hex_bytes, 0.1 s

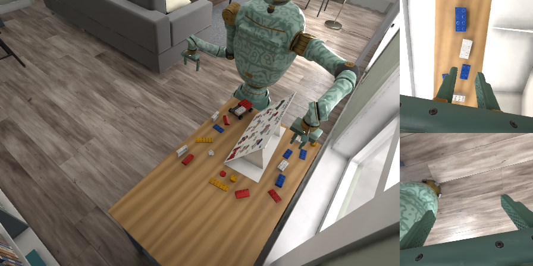R -5 1060 1528, -1 100 -1, -77 0 63, 110. L 477 797 607, 0 100 1, -74 -1 67, 30. Base. Camera 1741, 4 78 63, 100 -6 0

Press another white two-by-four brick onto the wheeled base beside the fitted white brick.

8008008008008008000008017F5950800800800B91800800800
